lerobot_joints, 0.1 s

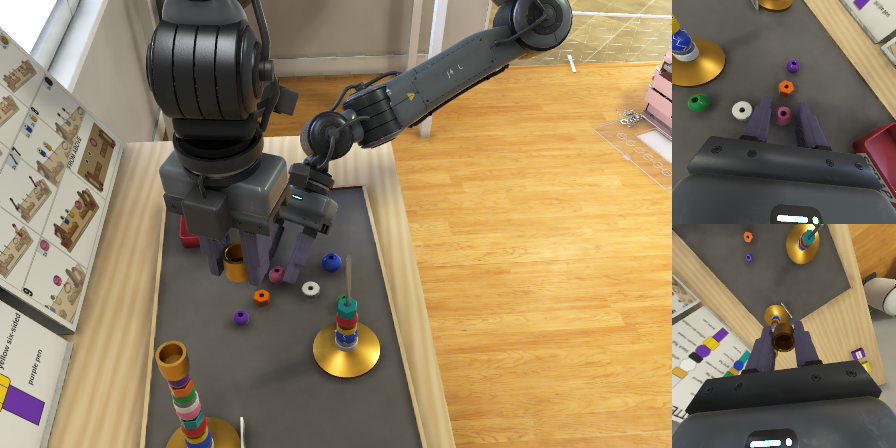R joints 127 19 -141 86 -54 37 -165, 572 -212 285, 0 0 -100, 67 74 0, 29. L joints 46 23 -103 105 8 -44 -121, 384 -122 31, 51 -60 -62, -77 -64 0, 36. Torso joints 529. Base. Camera 973 -292 738, -64 29 -71, 41 91 0
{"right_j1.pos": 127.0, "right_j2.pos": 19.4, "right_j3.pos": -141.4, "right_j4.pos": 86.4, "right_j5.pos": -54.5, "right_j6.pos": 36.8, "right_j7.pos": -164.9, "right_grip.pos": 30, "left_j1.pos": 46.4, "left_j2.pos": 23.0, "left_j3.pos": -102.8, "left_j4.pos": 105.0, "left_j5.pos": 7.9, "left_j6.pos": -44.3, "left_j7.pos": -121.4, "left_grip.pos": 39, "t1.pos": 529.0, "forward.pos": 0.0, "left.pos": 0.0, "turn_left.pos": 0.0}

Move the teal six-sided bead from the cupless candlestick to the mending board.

{"right_j1.pos": 127.0, "right_j2.pos": 19.4, "right_j3.pos": -141.4, "right_j4.pos": 86.3, "right_j5.pos": -54.5, "right_j6.pos": 36.8, "right_j7.pos": -164.9, "right_grip.pos": 0, "left_j1.pos": 47.6, "left_j2.pos": 24.1, "left_j3.pos": -100.8, "left_j4.pos": 108.1, "left_j5.pos": 4.5, "left_j6.pos": -46.3, "left_j7.pos": -119.5, "left_grip.pos": 39, "t1.pos": 529.2, "forward.pos": 0.0, "left.pos": -0.2, "turn_left.pos": 0.0}
